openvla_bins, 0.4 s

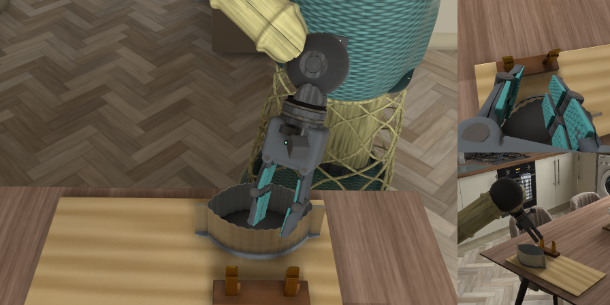R 69 95 731, -24 94 24, -89 -31 33, 39. Camera 710, 2 -72 -69

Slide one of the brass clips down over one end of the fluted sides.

113 135 119 154 61 60 89
